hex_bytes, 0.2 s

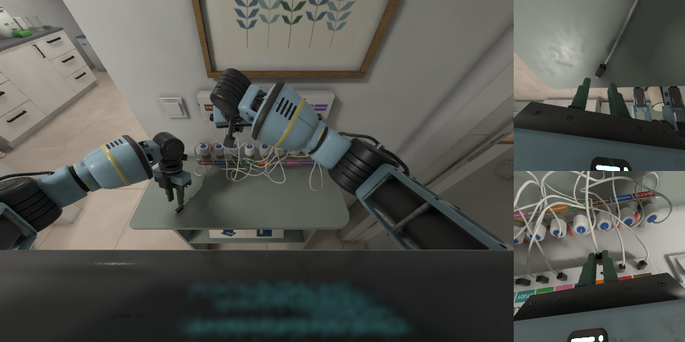R -65 350 470, -6 84 54, -99 0 -11, 13. L -292 543 312, -13 93 -35, 94 0 -35, 33. Base. Head 0 51. Camera 605, 0 77 63, 100 0 0

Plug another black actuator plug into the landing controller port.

72C7F284F87F80A8C3FFF800800800800800800B42800800800800800
